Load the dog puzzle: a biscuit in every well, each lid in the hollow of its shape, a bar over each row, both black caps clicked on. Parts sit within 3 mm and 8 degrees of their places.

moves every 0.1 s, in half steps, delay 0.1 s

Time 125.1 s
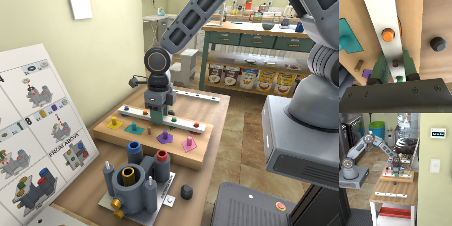C533 R493586371500600500537500593029e553477366

R500502500
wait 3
R500500502500500500510
hold
hold
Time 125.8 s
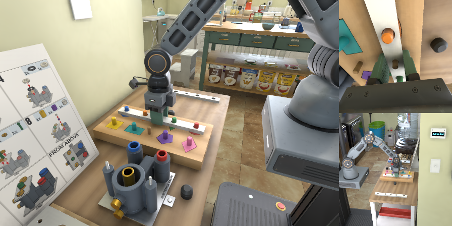C533 R493586371500600500537500593036e553477366

hold
hold
hold
R500492500
R500480500
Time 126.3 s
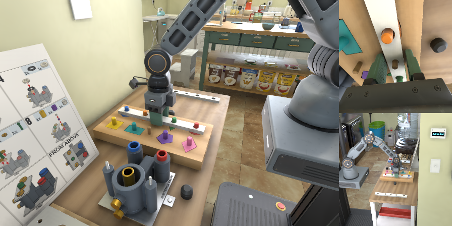C533 R493585371500600500537500593039e553477366

R505462509
R511444527
R523448552
R534470578
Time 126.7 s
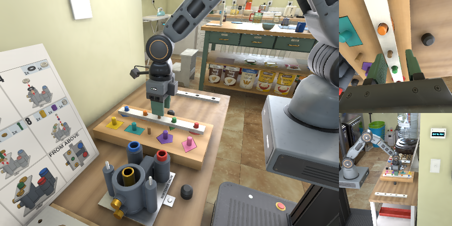C533 R497575379500600500537500593039e560471368

R540490594
R543498600
R545502599
R543504600
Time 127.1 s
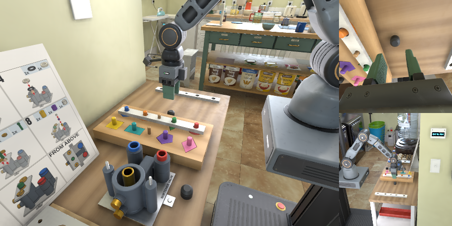C533 R506574401500600500537500593039e565469377

R543504602
R543502600
R543504600
R545508599
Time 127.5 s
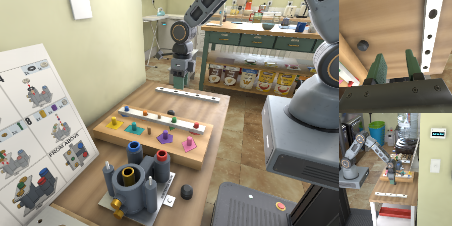C533 R515575420500600500537500593039e568470386

R537518588
R528534565
R517540538
R506534517
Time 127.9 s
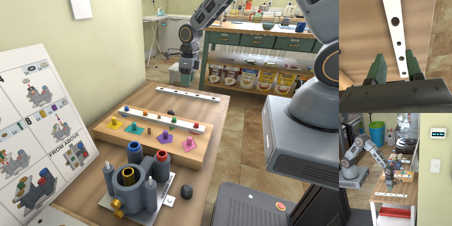C533 R521582435500600500537500593039e568474395

R500520504
hold
R500502498500502500500
hold
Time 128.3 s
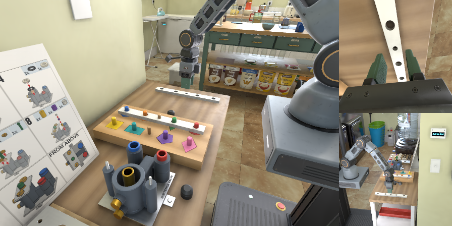C533 R521584435500600500538500593039e567475396

R500500500
R500508500
R500520500
R500536500
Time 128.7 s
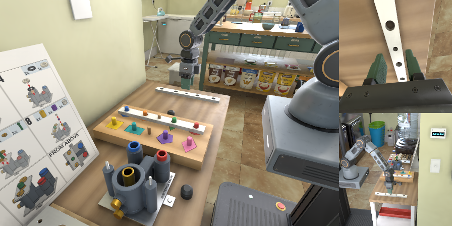C533 R521587435500600500538500593039e566476397

R500546500
R502542500
R500528500
R500516500
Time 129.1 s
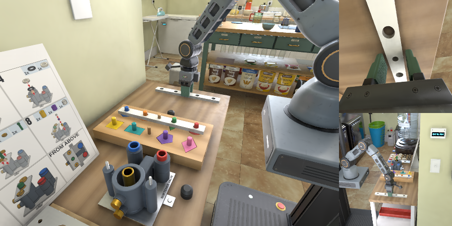C533 R521595435500600500538500593039e563481400

hold
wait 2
R500500500500500500460
hold
hold
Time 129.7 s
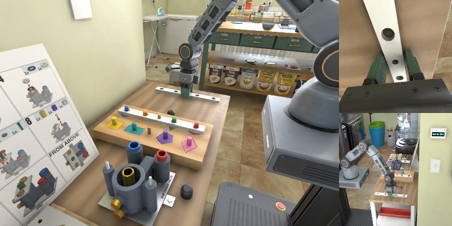C533 R521595435500600500538500593039e563481400

hold
hold
hold
R500492500
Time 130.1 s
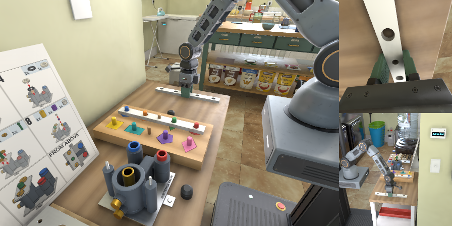C533 R521595435500600500538500593030e563481400

R500480500
R495464489
R486448471
R477446448
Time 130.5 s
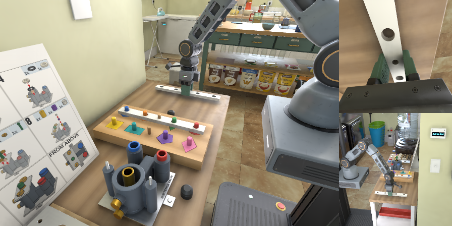C533 R520590433500600500538500593029e565477396

R469462425
R463476414
R460480408
R460480408
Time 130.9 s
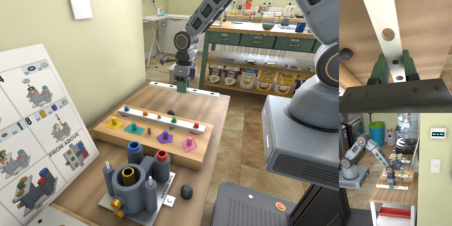C533 R513582417500600501538500593029e564472386

R460484408
R460484408
R460482408
R460482408
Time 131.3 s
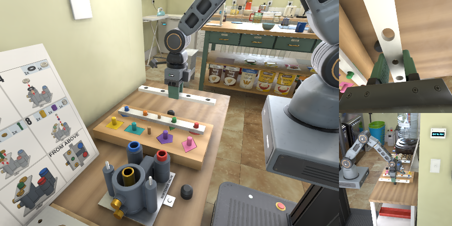C533 R505578397500600500538500593029e562470376

R458484408
R460484408
R460482408
R461484410
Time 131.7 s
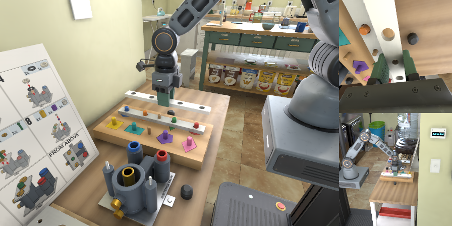C533 R495574374500600500538500593029e560471367

R460488408
R466500420
R474518435
R483530460
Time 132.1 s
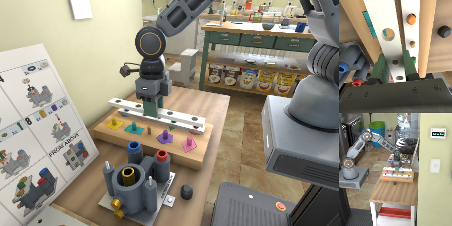C533 R489573358500600500538499593029e555474359

R492528483
R498518496
hold
hold
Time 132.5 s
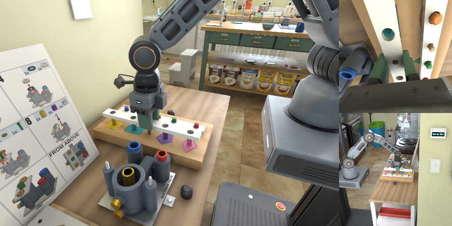C533 R487578354500600500538500593029e553477358

hold
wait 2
R500504500
R500508500
R500510500
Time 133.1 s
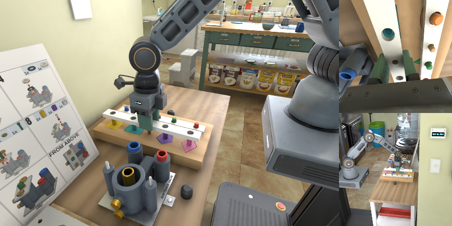C533 R487579354500600500538500593029e553477358

R502510500
R502510500
R500510500
R500508500
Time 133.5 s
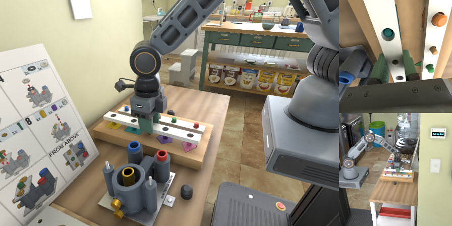C533 R487581354500600500538500593029e552478358

R500508500
R500510500
R500510500
R500508500
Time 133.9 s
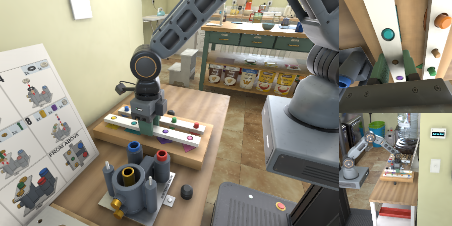C533 R487584354500600500538500593029e551479358

R500508500
R500510500
R500510502
hold
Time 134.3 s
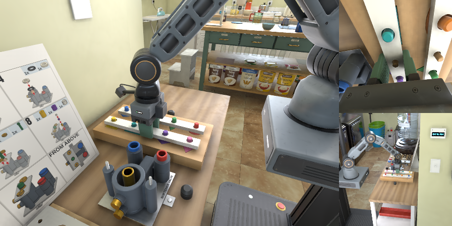C533 R487586354500600500538500593029e550480358

R500500500
hold
hold
R500500500500500500510
R500500500500500500505
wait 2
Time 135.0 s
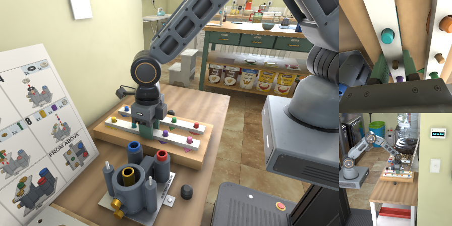C533 R487586354500600500538500593034e550480358

R500498500
R500488500
R502472498
R508452487
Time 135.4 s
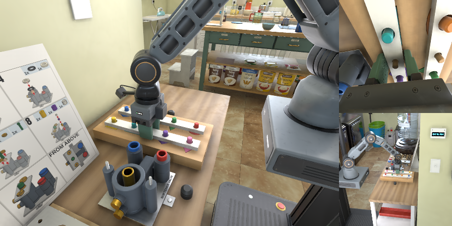C533 R487583354500600500538500593034e551479358

R517438472
R530444448
R541462428
R548480415
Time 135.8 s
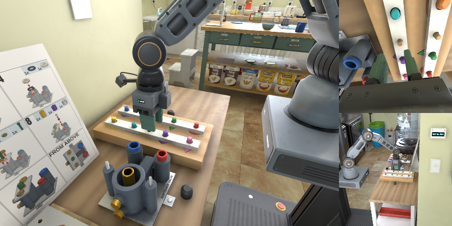C533 R492573346500600500538500593034e559472354

R552492413
R552500413
R550506413
R548520415500498498500
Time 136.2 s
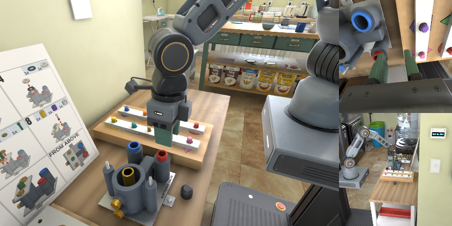C533 R503571327500600500538500593034e565468346

R543534424
R531548444
R520554465
R510544485
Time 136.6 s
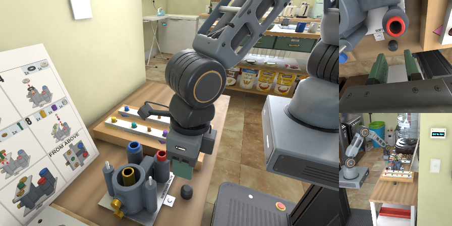C533 R511579313501600501537499593034e564472339

R503528496
R500514502
R500504502
hold
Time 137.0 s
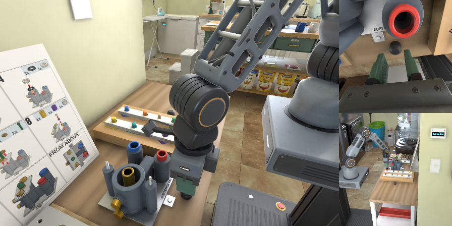C533 R512585312501600501537499593034e562473338

hold
R500512500
R500526500
R500538500
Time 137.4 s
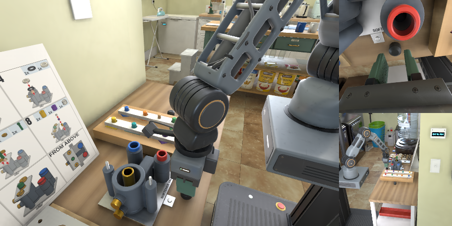C533 R512589312501600500537499593034e561475337

R500540500
R500532500
R500520500
hold
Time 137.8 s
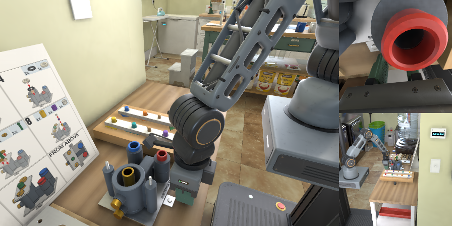C533 R512595312501600500537499593034e557479335

hold
R502500502
hold
R500500500500500500465
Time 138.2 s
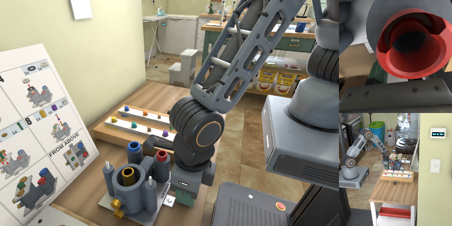C533 R512595312501600500537499593034e557479335

hold
hold
hold
hold
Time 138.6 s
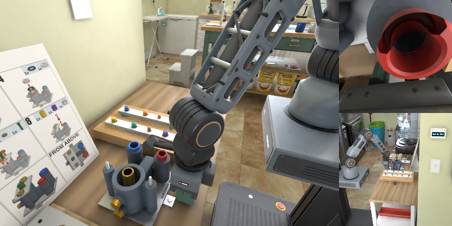C533 R512595312501600500537499593026e557479335

hold
R500498500
R500488500
R500474502
R499450504
R493430509
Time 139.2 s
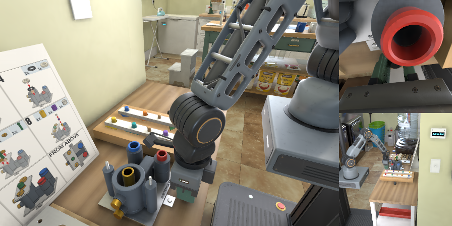C533 R512591312501600500537499593026e560475337

R486418520
R480418535
R468430552
R460448565
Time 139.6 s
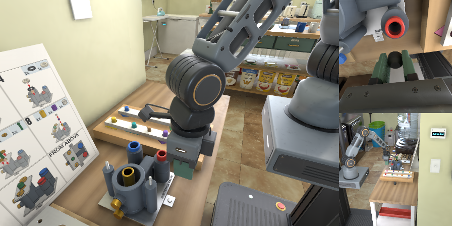C533 R508572319500600500537500593026e567468344

R455468576
R454482580
R452494585
R452502583
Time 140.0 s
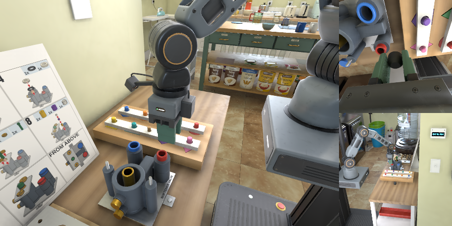C533 R499567334501600500537500593026e564469351

R452510583
R457520576
R467534559
R477544539
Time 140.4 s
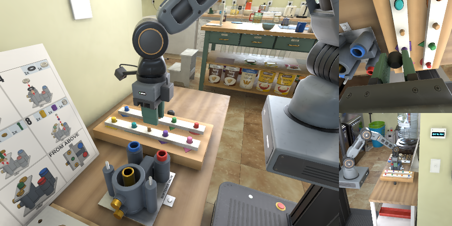C533 R488571352501600500537500593026e557474358

R488538518
R497526506
R502514502
R502504500
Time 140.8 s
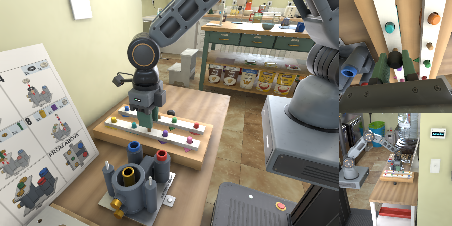C533 R487578355501600500537499593026e553477358

hold
hold
hold
R500504498
R502508498500502500500
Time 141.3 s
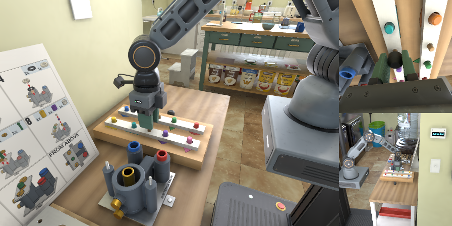C533 R487578354501600500537499593026e553477358

R502512500
R500512500
R500510500
R500510500
